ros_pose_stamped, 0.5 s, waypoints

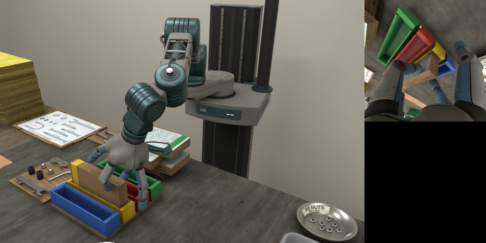R 687 -69 118, -1 -39 -92, 98 -17 6, 31, tips 0 -24 157, 97 0 156, 0 26 157, -97 0 156. Base. Camera 1273 377 620, -83 -36 -41, -40 91 1
pose: {position: {x: 0.6870, y: -0.0689, z: 0.1182}, orientation: {x: 0.752, y: 0.628, z: -0.132, w: 0.148}}
gripper: {position: 0.0315}
thumb: {thumb_x: 0.0000, thumb_y: -0.0241, thumb_z: 0.1567}
index: {index_x: 0.0969, index_y: 0.0000, index_z: 0.1559}
middle: {middle_x: 0.0000, middle_y: 0.0263, middle_z: 0.1574}
ring: {ring_x: -0.0972, ring_y: 0.0000, ring_z: 0.1558}
base: {forward: 0.0000, left: 0.0000, turn_left: 0.000}

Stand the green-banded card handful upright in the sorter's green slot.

pose: {position: {x: 0.6687, y: -0.0821, z: 0.1522}, orientation: {x: 0.778, y: 0.604, z: -0.140, w: 0.106}}
gripper: {position: 0.0403}
thumb: {thumb_x: 0.0000, thumb_y: -0.0299, thumb_z: 0.1578}
index: {index_x: 0.1178, index_y: 0.0000, index_z: 0.1435}
middle: {middle_x: 0.0000, middle_y: 0.0293, middle_z: 0.1575}
ring: {ring_x: -0.1174, ring_y: 0.0000, ring_z: 0.1435}
base: {forward: 0.0001, left: 0.0000, turn_left: 0.000}
